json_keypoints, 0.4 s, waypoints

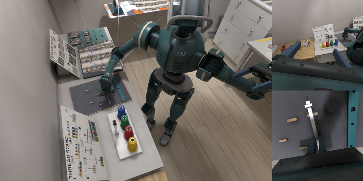R 380 -319 33, -2 -8 -100, -89 45 -2, 9. L 172 386 550, 78 -54 -33, -63 -68 -38, 110. Base. Camera 830 314 1080, -48 -38 -79, -63 77 1
{"right": {"points": [382.7, -309.6, 152.8, 393.0, -325.7, 33.5, 367.0, -312.6, 33.0]}, "left": {"points": [78.8, 449.9, 589.0, 131.3, 341.4, 524.9, 213.0, 429.7, 574.3]}, "base": [0.0, 0.0, 0.000]}

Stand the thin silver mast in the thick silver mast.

{"right": {"points": [378.6, -302.6, 234.4, 409.8, -297.6, 118.2, 389.8, -296.4, 114.6]}, "left": {"points": [78.6, 449.9, 588.9, 131.1, 341.5, 524.9, 212.8, 429.7, 574.3]}, "base": [-0.1, 0.0, 0.000]}
